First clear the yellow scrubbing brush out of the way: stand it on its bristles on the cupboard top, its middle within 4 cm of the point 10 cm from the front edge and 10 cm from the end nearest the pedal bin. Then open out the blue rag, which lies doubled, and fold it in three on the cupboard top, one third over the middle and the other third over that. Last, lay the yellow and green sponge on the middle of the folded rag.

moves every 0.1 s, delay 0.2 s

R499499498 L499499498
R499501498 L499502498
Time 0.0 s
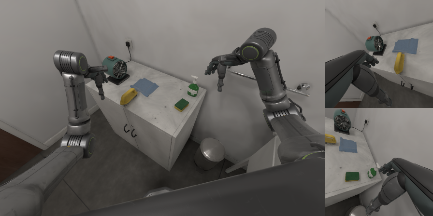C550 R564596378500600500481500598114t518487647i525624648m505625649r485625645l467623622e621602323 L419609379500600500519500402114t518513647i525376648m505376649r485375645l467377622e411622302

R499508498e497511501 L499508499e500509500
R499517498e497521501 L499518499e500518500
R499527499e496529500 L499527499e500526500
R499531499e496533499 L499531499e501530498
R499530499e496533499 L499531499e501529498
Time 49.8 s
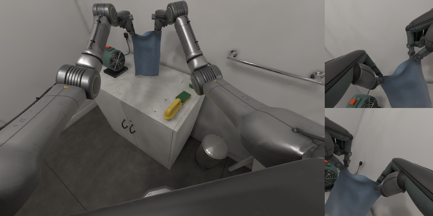C550 R489569463471587539480455587000t518547648i520561649m507553575r488551567l474549561e544578353 L454569460520587544499545411000t518457649i520441649m508446575r488449566l474450560e430564333

hold
R501504488499500500500 L501505487499501500500
R502511477497500499500 L502511476497501500500
R503520465494500498500 L504520464495501500500
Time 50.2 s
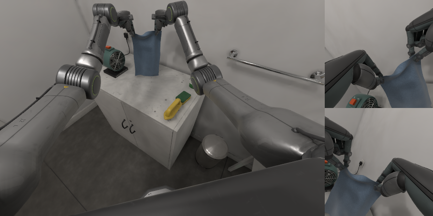C550 R489569463471587539480455587000t518547648i520561649m507553575r488551567l474549561e544578353 L454569460520587544499546411000t518457649i520441649m508446575r488449566l474450560e430564333

R503525458492500498500 L504526457493501500500
R503532455490501498500 L504533454492501500500
R503537455489501498500 L504537455491502499500
R503540457489502497500 L503540457491503499500
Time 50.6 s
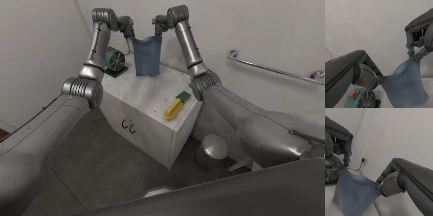C550 R490575454473590535480459589000t518547648i520561649m507553575r488551567l474549561e545587350 L455575450520589540498542409000t518457649i520441649m508446575r488449566l474450560e428577330

R503541458489502497500 L503541458491503499500
R503541458489502497500 L503542458491504500500
R503541459489502497500 L504543458491504500500
R503541459489502497500 L504542458491504500500
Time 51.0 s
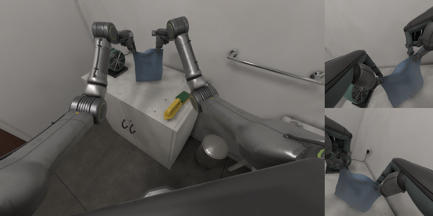C550 R492588439476594525481470593000t518547648i520561649m507553575r488551567l474549561e545599345 L456588436522592532496533406000t518457649i520441649m508446575r488449566l474450560e428593324

R503542459489502497500 L504543458491503499500
R503542459488502498500 L503542459491503499500
R503543459488502498500 L504543459490504500500
R503543459488502498500 L504542459490504500500
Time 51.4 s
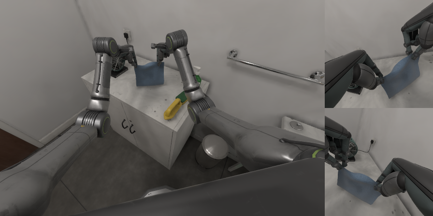C550 R493602426479597514483482597000t518547648i520561649m507553575r488551567l474549561e543610337 L458602422523595522493524403000t518457649i520441649m508446575r488449566l474450560e429606317

R503543459489502497500 L504542459490504500500
R503542459489502497500 L504542459491503500500
R503542459489502497500 L503542459491503500500
R503542459489502498500 L503543459491503500500
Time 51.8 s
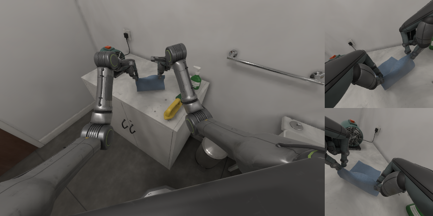C550 R494617412481598503485494599000t518547648i520561649m507553575r488551567l474549561e541621328 L459617408524597511489514402000t518457649i520441649m508446575r488449566l474450560e432617308

R503542460489502498500 L504543460491503500500
R503542463490502498500 L504542463492503500500
R503541468491503498500 L503540467493503500500
R502534475493503499500 L503534475495503501500
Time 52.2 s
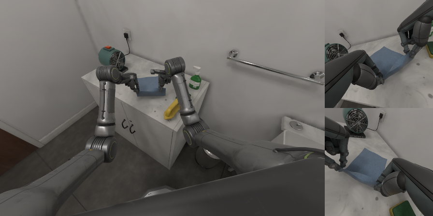C550 R495631398483598491487507599000t518547648i520561649m507553575r488551567l474549561e539630318 L460631395524597501486504401000t518457649i520441649m508446575r488449566l474450560e435627299

R502525482495503499500 L502525482496502501500
R501514490 L501514490
R501506495498501500500
R500501498499500500500
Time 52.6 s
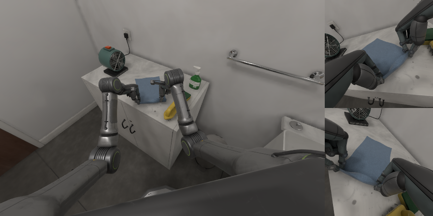C550 R496644389484597483491515598000t518547648i520561649m507553575r488551567l474549561e536636309 L461644386523597494483498402000t518457649i520441649m508446575r488449566l474450560e438634291

hold
hold
hold
hold
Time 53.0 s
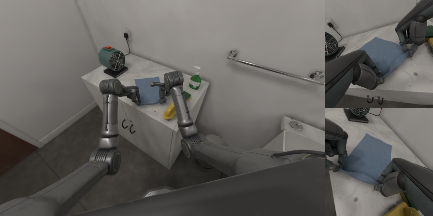C550 R496645388484597482491517598000t518547648i520561649m507553575r488551567l474549561e536636308 L461645385523597493482497402000t518457649i520441649m508446575r488449566l474450560e439634290

hold
L500500500
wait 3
R502499494501499500500 L501500489500500499500
R503498489503499499500 L503498480501499498500
R504492484506497500500 L504492474502499498500
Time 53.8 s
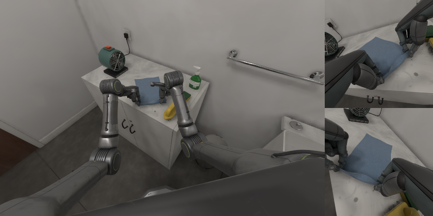C550 R496645388484597482491517598000t518547648i520561649m507553575r488551567l474549561e536636308 L461645385523597493482497402000t518457649i520441649m508446575r488449566l474450560e438634290

R503483483508496500500 L504483474503500498500
R502474486509494502500 L502474481504500498500
R502468491510494503500 L501468488504500498500
R501464495510493503500 L501465494504500499500
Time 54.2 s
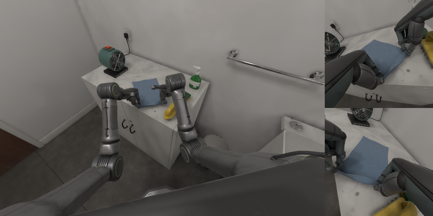C550 R497642384485598488488510599000t518547648i520561649m507553575r488551567l474549561e535639303 L462642377525597495483500401000t518457649i520441649m508446575r488449566l474450560e441638285

R501464496510493503500 L501464496504500499500
R501468496508494503500 L501469496
R501475495506496503500 L500475497503501500500
R501485497 L500484497
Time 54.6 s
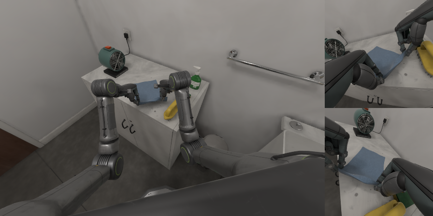C550 R498631382482598499480498598000t518547648i520560649m507553575r488551567l474549561e535639303 L462631375527596500483505402000t518457649i520441649m508446575r488449566l474450560e441637286

R500493498 L500492498501500500500
R500497499 L500497499
hold
hold
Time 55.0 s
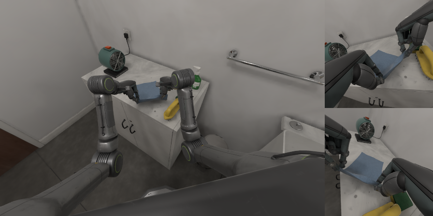C550 R498626382480598502478494597000t518547648i520560649m507553575r488551567l474549561e537639304 L462626375527596502483507402000t518457649i520441649m508446575r488449566l474450560e441635289

hold
R497501509499497500500 L497501506499498500500
R494504519498495499500 L495504514499495501500
R490507531496492499500 L492507523498492501500
R488509537494491498500 L491509527497489502500
R487511540493491497500 L490511529496487502500
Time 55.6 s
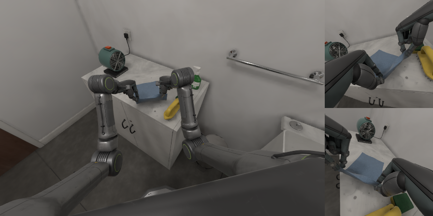C550 R497627385480598500475495597000t518547648i520560649m507553575r488551567l474549561e538637308 L462627377527596502485506401000t518457649i520441649m508446575r488449566l474450560e440635290

R487512540492491497500 L490513528495486502500
R487515539491491496500 L491516527494486502500
R487519537491491495500 L491519526494486502500
R488524533491492495500 L493523524494487502500
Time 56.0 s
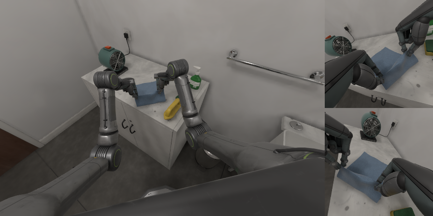C550 R493631397484598490465504594000t517547648i520561649m507553575r488551567l474549561e542629319 L458631386525597500498501400000t518457649i520441649m508446575r488449566l474450560e439631294

R490527527492494496500 L494527520495488502500
R493524520494496497500 L496525514496491501500
R495519513496497498500 L497519509498494501500
R497511506 L498511504
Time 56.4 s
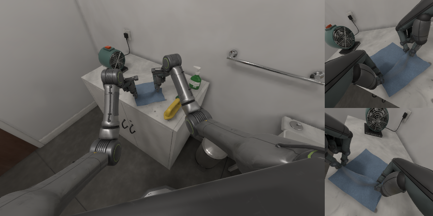C550 R489638408491597478457517589000t517547648i520561649m507553575r488551567l474549561e541619330 L456638395523597496513493401000t518457649i520441649m508446575r488449566l474450560e439628298

hold
L500501499500499500500
hold
hold
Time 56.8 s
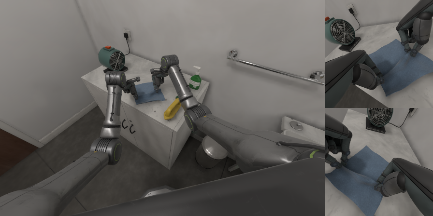C550 R488643411494596474455521587000t517547648i520561649m507553575r488551567l474549561e540616332 L455643397522597496518491402000t518457649i520441649m508446575r488449566l474450560e440628298

hold
Rt506537482i508463480m500500501r500500501 Lt505459481i507535480m500501501r500500501l500500501
Rt503520491i503482491m500499505r500500503l501498503 Lt502476490i503517491m500502505r500501502l500500503
Rt501499498i499505499m500498509r500498506l500499505 Lt500497498i499495499m500499508r500501506l501502508
Rt499492500i495513500m500500507r500497509l501498506 Lt500504499i498486500m500501511r500502507l501503508
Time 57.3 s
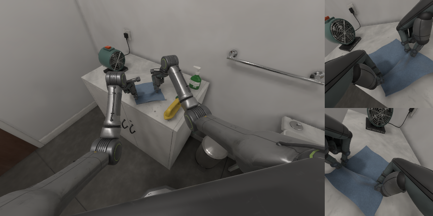C550 R488643411494596474455520587000t517547648i520561650m507553576r488551567l474549561e540616332 L455644397522597495519491402000t518457649i520441649m508447576r488449567l474450561e440628298

Rt501489501i489514500m500500508l500499504 Lt499506500i497487500m500501509
Rr500499505l500500502 Lt500507501i498490501m500500503l501501503
Rt500497501i498502500m500500503l500500502 Lt500503500i499497500m500500501r500500502
Ri500499500m500500501r500500502 Li500500501r500500502
